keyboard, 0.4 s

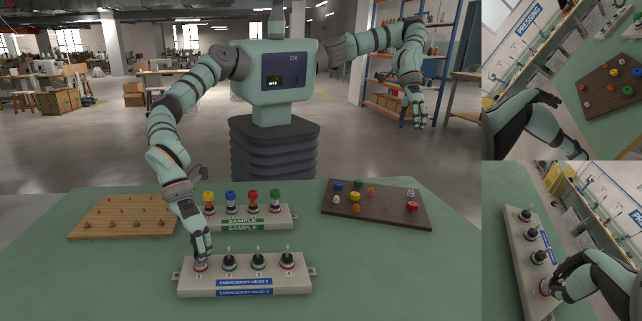R -98 394 484, 0 100 0, 51 0 -86, 15, tips 13 25 104, 20 52 106, 5 53 105. L 521 251 897, 0 100 0, -1 0 100, 81, tips 13 10 103, 18 -89 104, 3 -90 105. Base. Camera 457, -1 37 93, 100 3 0

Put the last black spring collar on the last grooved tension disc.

R> a1 f12 x15 index 0 -1 -1
